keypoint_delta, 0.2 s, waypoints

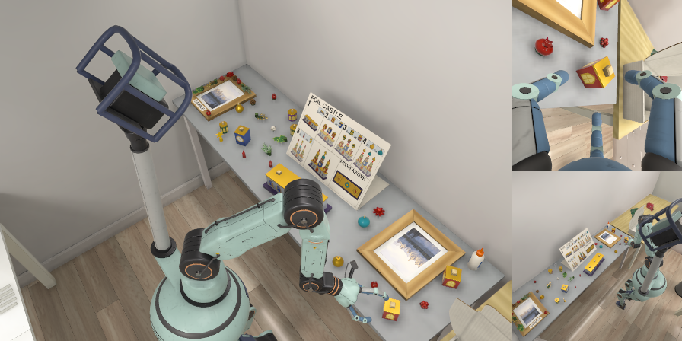R 245 1395 598, 80 58 -12, 17 -41 -90, 93, tips 0 -54 147, 47 27 146, -47 27 146. Base. Camera 1474, -8 75 65, 99 10 0

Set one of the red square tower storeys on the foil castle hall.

R535516496503494485497507516t500506500i492496500m508495500 B500500500
